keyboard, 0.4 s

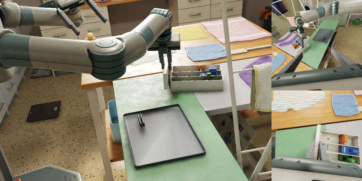R 71 535 1166, 6 91 42, 99 1 -16, 17. L -227 337 1213, 56 62 -55, -75 10 -66, 128. Camera 627, -6 48 87, 99 11 0

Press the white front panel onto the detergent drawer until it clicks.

R> a1 f9 x17
